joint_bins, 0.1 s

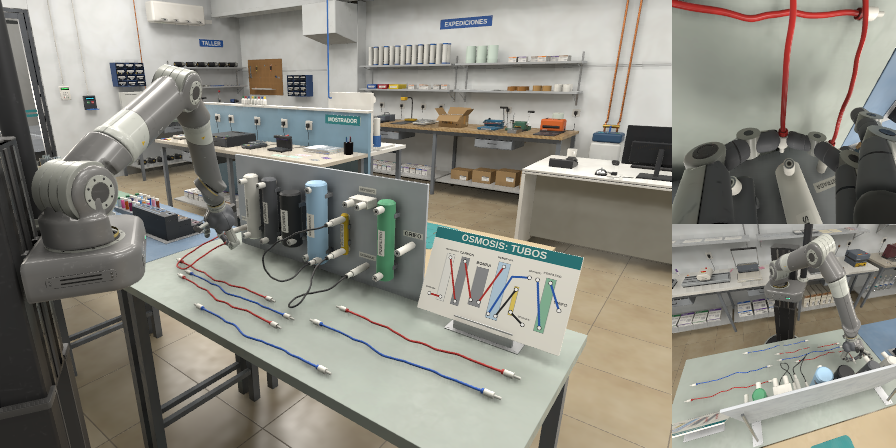R joints -48 56 15 93 -52 10 -13, 409 610 80, 18 40 -90, -40 86 31, 6, tips 0 -17 158, 30 96 176, 0 13 160, -30 94 176. Torso joints 927. Base. Camera 232 -1011 670, 33 89 -31, 94 -35 -1

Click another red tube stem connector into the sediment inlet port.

133 133 133 121 137 131 109 0 128 128 128 128 128 128 128 128 128 128 128 128 129 128 128 128
